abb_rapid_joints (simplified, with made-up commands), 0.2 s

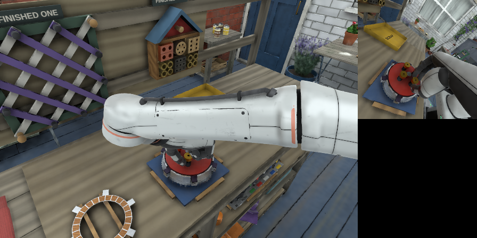R joints -28 17 92 -80 121 85, 546 84 125, -1 -16 -99, -8 -98 16, 23, tips 21 44 177, 34 89 178, 9 89 178, -14 57 94, -30 56 85. Torso joints 403. Base. Camera 238 390 614, 59 -51 -63, -63 -77 3
MoveAbsJ [-28.3,17.1,92.2,-79.6,121.4,85.2], v10, fine, tool0;
g_MoveTo 23.3;
Set_thumb [21.3,44.3,176.5];
Set_index [34.0,89.0,178.0];
Set_middle [9.1,88.8,177.7];
Set_ring [-13.9,57.1,94.0];
Set_little [-30.5,55.5,84.9];
Set_torso [403.3];
Set_base [0.0,0.0,0.0];

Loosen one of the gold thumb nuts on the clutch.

MoveAbsJ [-28.6,16.3,93.3,-79.3,119.6,85.2], v30, fine, tool0;
g_MoveTo 17.4;
Set_thumb [21.2,46.2,176.5];
Set_index [33.9,86.2,178.0];
Set_middle [9.1,84.0,177.7];
Set_ring [-14.0,57.2,94.1];
Set_little [-29.9,55.1,85.1];
Set_base [-0.3,0.3,0.0];
